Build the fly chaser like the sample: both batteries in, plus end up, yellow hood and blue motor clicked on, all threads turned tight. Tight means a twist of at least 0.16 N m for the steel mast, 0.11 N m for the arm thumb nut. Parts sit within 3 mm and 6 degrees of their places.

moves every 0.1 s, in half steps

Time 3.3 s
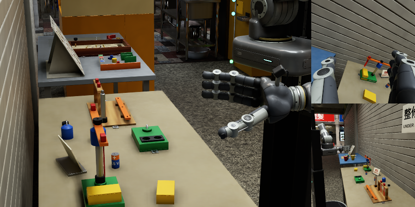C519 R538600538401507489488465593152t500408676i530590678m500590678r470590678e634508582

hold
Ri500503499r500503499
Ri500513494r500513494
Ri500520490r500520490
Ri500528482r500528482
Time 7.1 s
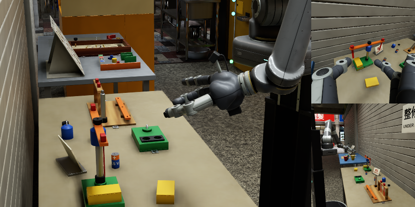C519 R513607560412539526529502596066t500454676i530622660m500543678r470622660e606495582

R464510541474528485500
R462508543472530485500
R464508542470532486500
R466506540469532488500
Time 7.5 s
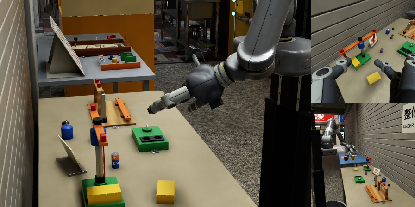C519 R505610570424555535551518584066t500454676i530622660m500543678r470622660e594489586

R466504540469534488500
R466502540467536489500
R465502538465536491500
R468502540467536491500
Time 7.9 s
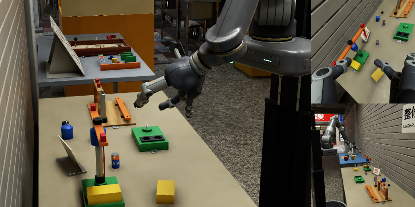C519 R498611579439569538573532560066t500454676i530622660m500543678r470622660e583484593

R470502541468536493500
R472500541468536493500e453474547
R474500540468536495500e453476549
R476502540468536495500e459478548
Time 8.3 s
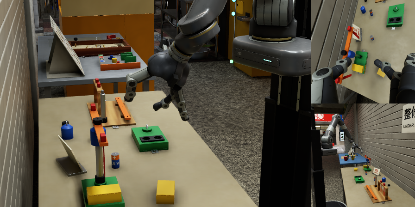C519 R492612588452581535587540528066t500454676i530622660m500543678r470622660e573479603

R480502541470534494500e463480547
R482502541472534496500e467482548
R484502542474534495500e471484547
R486500540474534495500e473484547
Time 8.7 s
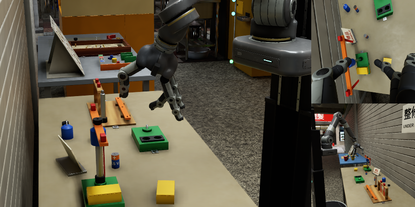C519 R489612595462588529592540499066t500454676i530622660m500543678r470622660e565475613

R486500540475534497500e477484546
R486498540475534497500e479486547
R486496538475532499500e483486547
R485494536476532501500e487486546
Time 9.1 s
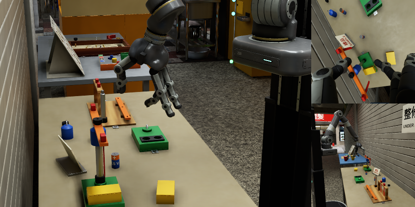C519 R486612605470594519587535464066t500454676i530622660m500543678r470622660e561471623

R485494536478534501500e489488545
R483490536478532501500e493488544
R483488536478532503500e497488542
R485488536478532503500e499488541
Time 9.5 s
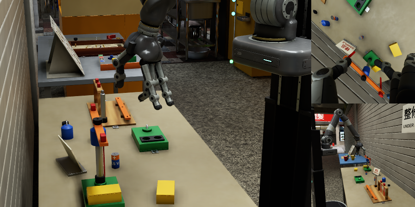C519 R483610611472595511576529441066t500454676i530622660m500543678r470622660e559469633

R485488534480530502500e500490539
R482486532482528504500e504490536
R486488532482526504500e505492534
R488488531483526506500e505492532
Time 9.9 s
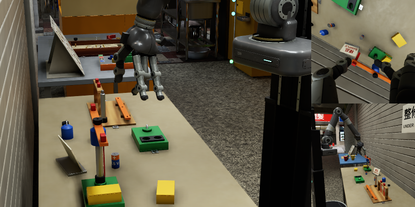C519 R479607619472596503559520422066t500454676i530622660m500543678r470622660e560467641

R488486529485524505500
R487488527486522503500
R489490527488520503500
R491490526489518504500
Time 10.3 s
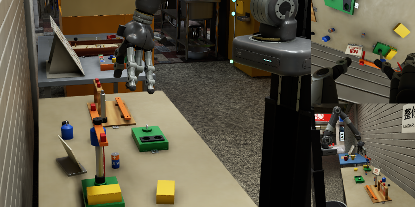C519 R476604625468595498542512410066t500454676i530622660m500543678r470622660e561465646

R493490524489518504500e507496523
R492490522491516504500e507496523
R492490520493514504500e508496519
R494492518493514504500
